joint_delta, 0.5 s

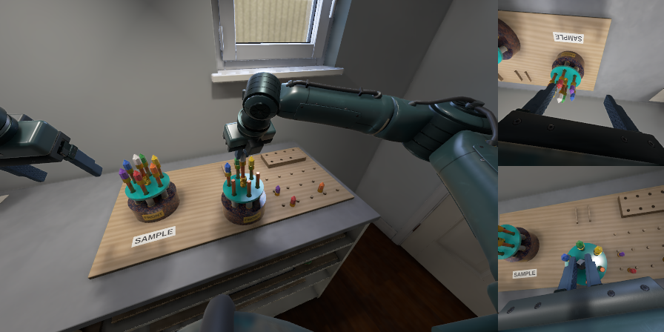R joints 99 29 -85 103 73 -81 -121, 525 -49 236, 50 14 -86, 28 -96 1, 15. L joints 82 69 -51 123 -97 103 50, 428 306 285, 45 2 -89, -3 100 0, 90. Torso joints 403. Base. Head -8 36. Camera 116 -12 496, 80 -11 -59, -14 -99 0

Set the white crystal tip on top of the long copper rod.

R486503478509479522513494 L499500500500499499500500 B500500500 E499500
